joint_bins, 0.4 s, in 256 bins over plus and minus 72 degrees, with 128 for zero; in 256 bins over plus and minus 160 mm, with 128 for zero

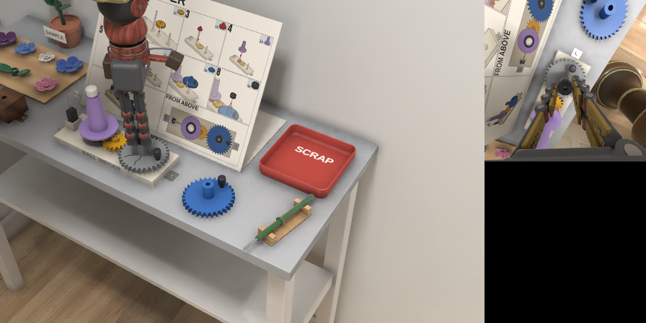R joints 16 24 33 86 0 37 -125, 598 -164 91, 0 0 -100, -95 -31 0, 27. Torso joints 254. Base. Camera -199 -692 873, 68 27 -68, 37 -93 0

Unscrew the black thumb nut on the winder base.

128 128 128 128 128 128 64 79 128 128 128 128
